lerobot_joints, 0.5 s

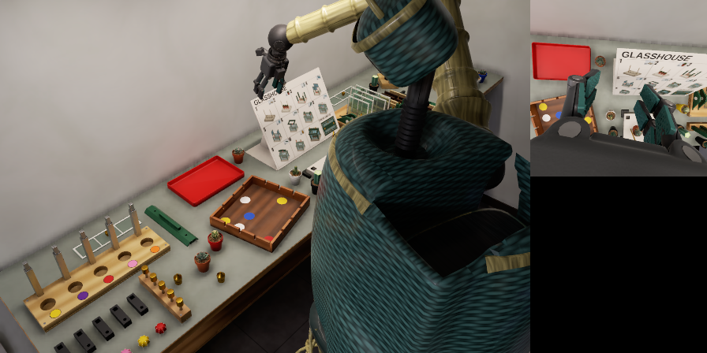R joints 127 25 41 94 -71 -48 49, 875 -128 350, 33 4 -94, 10 -100 -1, 68. Torso joints 808. Base. Camera -468 555 1134, 70 -35 -62, -45 -89 0
{"j1.pos": 127.1, "j2.pos": 25.3, "j3.pos": 41.3, "j4.pos": 94.1, "j5.pos": -70.9, "j6.pos": -47.9, "j7.pos": 49.1, "grip.pos": 61, "t1.pos": 807.9, "forward.pos": 0.0, "left.pos": 0.0, "turn_left.pos": 0.0}

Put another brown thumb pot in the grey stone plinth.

{"j1.pos": 125.1, "j2.pos": 15.3, "j3.pos": 38.3, "j4.pos": 86.8, "j5.pos": -68.9, "j6.pos": -50.3, "j7.pos": 71.6, "grip.pos": 61, "t1.pos": 807.5, "forward.pos": 0.0, "left.pos": 0.0, "turn_left.pos": 0.0}
